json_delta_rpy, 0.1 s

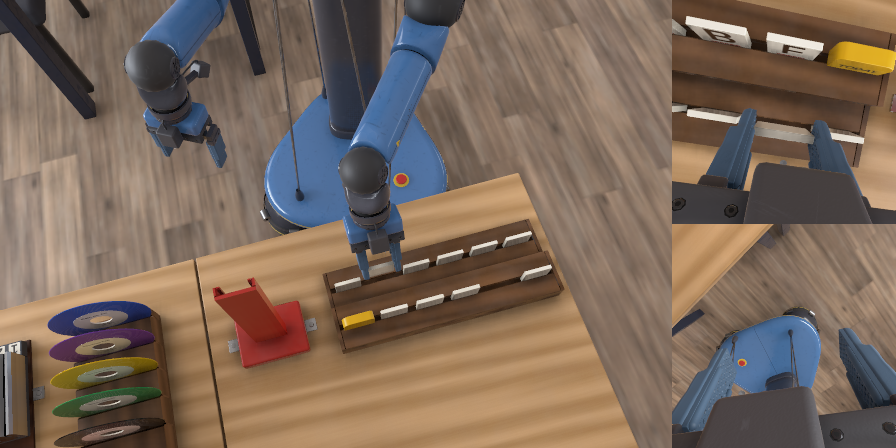R 395 -241 203, 8 -1 -100, -21 -98 -1, 94. L 560 104 86, 40 13 -91, 31 -95 0, 49. Base. Camera 910 124 1107, -39 -10 -92, -7 99 -8

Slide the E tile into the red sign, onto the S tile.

{"left": {"position": {"x": 3.8, "y": -6.5, "z": 22.1}, "grip": 0.42}}
